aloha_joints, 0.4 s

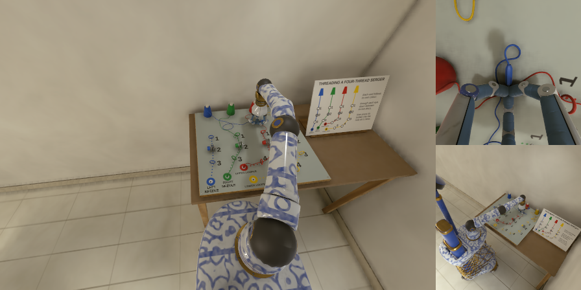R joints 27 74 47 36 -49 79 -164, 694 -177 783, 2 -6 -100, -96 28 -4, 0, tips 0 -7 133, 6 4 133, -6 4 134. Torso joints 438. Base. Head -6 51. Camera 15 142 1456, 62 -7 -78, -11 -99 0
[0.476, 1.299, 0.814, 0.631, -0.849, 1.374, -2.871, 0.00, 0.000, -0.007, 0.133, 0.006, 0.004, 0.133, -0.006, 0.004, 0.134, 0.438, 0.000, 0.000, 0.000, -0.113, 0.897]

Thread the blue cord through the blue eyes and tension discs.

[0.474, 1.293, 0.814, 0.625, -0.847, 1.383, -2.874, 0.00, 0.000, -0.004, 0.131, 0.002, 0.001, 0.130, -0.002, 0.001, 0.130, 0.438, 0.000, 0.000, 0.000, -0.111, 0.897]
